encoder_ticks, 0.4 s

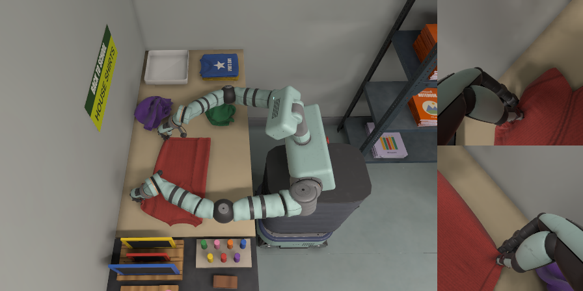R joints 84 44 -39 83 70 -97 75, 721 -152 832, 6 0 -100, 100 0 6, 0, tips 13 31 105, 18 41 105, 4 40 104. L joints 103 35 -65 41 84 -70 52, 806 153 814, 0 -1 -100, -100 0 0, 0, tips 12 -31 106, 18 -43 106, 2 -43 105. Torso joints 91. Base. Camera 447 676 2129, 1 -52 -86, -100 0 -1
3000,2544,1600,2996,2847,939,2898,0,13,31,105,18,41,105,4,40,104,3219,2446,1309,2516,3001,1247,2635,0,12,-31,106,18,-43,106,2,-43,105,91,0,0,2048

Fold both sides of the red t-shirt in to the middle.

2997,2549,1602,3009,2846,937,2905,0,17,64,87,14,18,92,4,32,99,3221,2475,1308,2574,2993,1228,2673,0,14,-56,96,16,-29,99,4,-36,102,91,0,0,2048
